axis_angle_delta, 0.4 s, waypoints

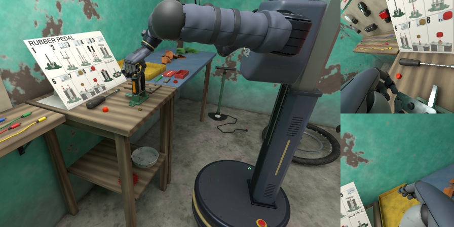R 511 -287 1089, 65 50 -57, 64 -76 7, 96, tips 15 -12 123, 21 106 124, 4 106 125, -13 107 122, -28 104 102. L 575 105 917, 1 0 -100, -77 -64 -1, 5, tips 18 -33 106, 18 -61 108, 6 -44 67, -10 -41 59, -22 -40 54. Base. Camera 271 870 1190, 16 -86 -48, -98 -20 3

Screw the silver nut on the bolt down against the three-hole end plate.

right position: 0.0 0.1 0.0; rotation: -0.09 -0.40 0.91 0.1
left position: -0.1 0.0 -0.2; rotation: 0.02 0.09 1.00 7.9; gripper: 0.5; thumb: 0.0 0.0 0.0; index: 0.0 0.0 0.0; middle: 0.0 0.0 0.1; ring: 0.0 0.0 0.2; little: 0.0 0.0 0.1
base: 0.0 0.0 0.0
